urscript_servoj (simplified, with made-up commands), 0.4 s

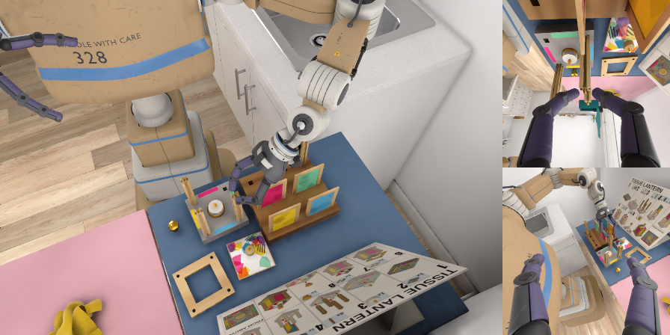R joints 100 46 -42 133 -65 28 -134, 274 -68 428, 8 82 -56, 94 -25 -24, 126, tips 0 -74 146, 0 74 147. L joints 90 55 -94 101 -50 21 -25, 430 194 160, 11 -66 -74, 98 20 -3, 19, tips 0 17 145, 0 -18 147. Torso joints 517. Base. Camera 800 174 872, -51 8 -85, 22 98 -4
right: servoj([1.7400, 0.8111, -0.7401, 2.3170, -1.1289, 0.4910, -2.3454])
right: rq_move(0)
right: set_thumb([0.000, -0.074, 0.146])
right: set_index([0.000, 0.074, 0.147])
left: servoj([1.5769, 0.9612, -1.6325, 1.7619, -0.8660, 0.3748, -0.4436])
left: rq_move(217)
left: set_thumb([0.000, 0.017, 0.145])
left: set_index([0.000, -0.018, 0.147])
set_torso([0.517])
set_base([0.000, 0.000, 0.0000])

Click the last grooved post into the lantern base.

right: servoj([1.7403, 0.8110, -0.7395, 2.3179, -1.1287, 0.4910, -2.3446])
left: servoj([1.6407, 1.1387, -1.6097, 1.8648, -0.9578, 0.4498, -0.4924])
left: rq_move(206)
left: set_thumb([0.000, 0.020, 0.146])
left: set_index([0.000, -0.020, 0.147])
